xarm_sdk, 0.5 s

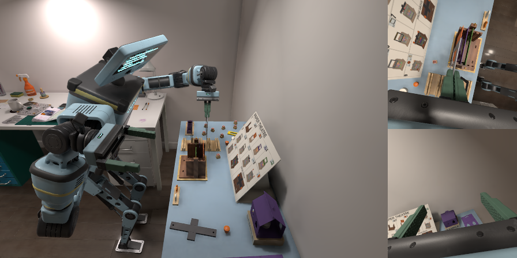R 366 -543 464, 99 -12 -9, -13 -99 -8, 110. L 548 2 272, -1 -37 -93, -100 0 1, 1. Base. Camera 499 -947 778, -2 85 -53, 100 2 0
right.set_servo_cartesian([365.7, -543.3, 463.9, -137.2, -83.3, -50.0])
right.set_gripper_position(850)
left.set_servo_cartesian([547.8, 1.7, 271.9, 179.1, -21.6, -89.4])
left.set_gripper_position(7)
base.move(0.0, 0.0, 0.0)

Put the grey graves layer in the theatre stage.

right.set_servo_cartesian([365.7, -543.4, 463.9, -137.3, -83.3, -50.0])
left.set_servo_cartesian([481.4, -85.9, 274.8, 179.8, -21.6, -90.1])
left.set_gripper_position(0)
base.move(-0.3, 0.1, 0.0)
